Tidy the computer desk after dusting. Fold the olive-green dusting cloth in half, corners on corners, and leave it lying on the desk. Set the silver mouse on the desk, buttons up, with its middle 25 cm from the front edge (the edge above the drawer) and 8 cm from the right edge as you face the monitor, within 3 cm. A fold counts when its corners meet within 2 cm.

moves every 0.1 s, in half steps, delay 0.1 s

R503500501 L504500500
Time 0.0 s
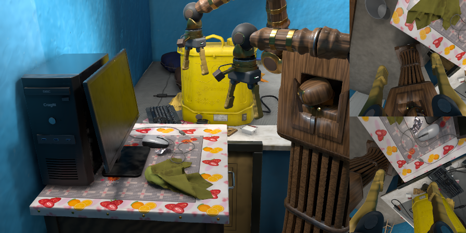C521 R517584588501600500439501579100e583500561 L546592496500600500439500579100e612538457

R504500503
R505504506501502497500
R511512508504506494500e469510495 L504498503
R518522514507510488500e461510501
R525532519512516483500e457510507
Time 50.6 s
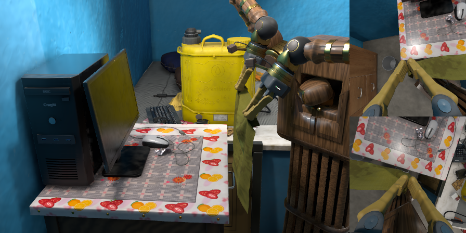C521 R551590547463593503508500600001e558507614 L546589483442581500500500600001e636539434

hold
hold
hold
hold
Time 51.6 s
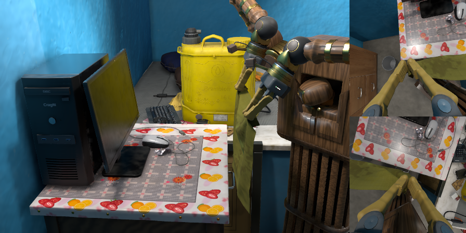C521 R551590547463593503508500600001e558507614 L546589483442581500500500600001e636539434

hold
hold
hold
hold
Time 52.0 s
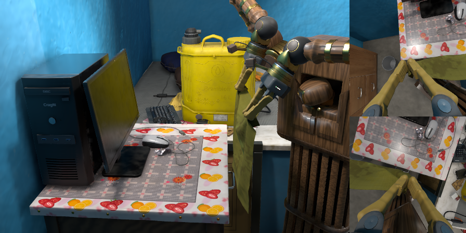C521 R551590547463593503508500600001e558507614 L546589483442581500500500600001e636539434

hold
hold
hold
hold
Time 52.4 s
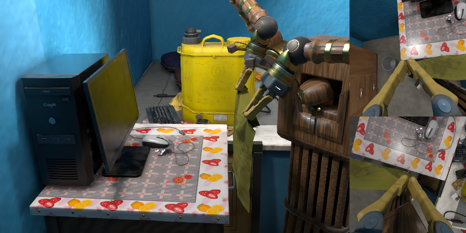C521 R551590547463593503508500600001e558507614 L546589483442581500500500600001e636539434

hold
hold
hold
hold
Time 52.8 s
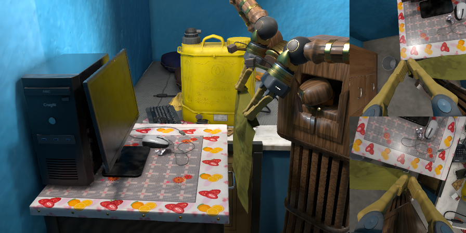C521 R551590547463593503508500600001e558507614 L546589483442581500500500600001e636539434

hold
hold
hold
hold
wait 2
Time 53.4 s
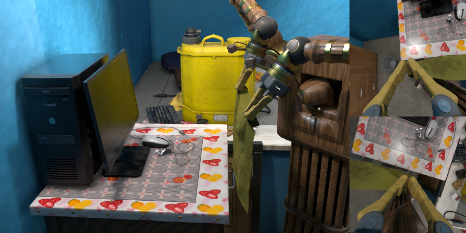C521 R551590547463593503508500600001e558507614 L546589483442581500500500600001e636539434

hold
hold
hold
hold
